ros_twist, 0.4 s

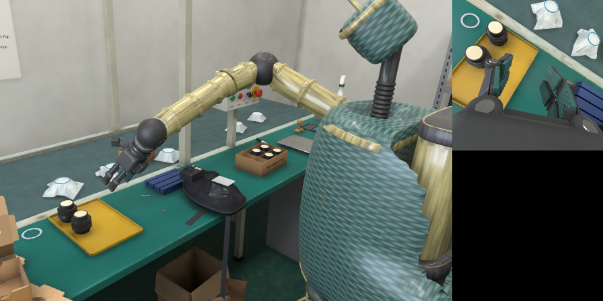R 685 380 898, 57 23 -79, 38 -92 1, 62. Base. Camera -347 876 1462, 67 -63 -38, -67 -74 4

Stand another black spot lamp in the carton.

twist: {linear: {x: -0.011, y: 0.231, z: -0.033}, angular: {x: -0.01, y: 0.01, z: 0.08}}
gripper: {position: 0.062}
cmd_vel: {linear: {x: 0.000, y: 0.000}, angular: {z: 0.000}}
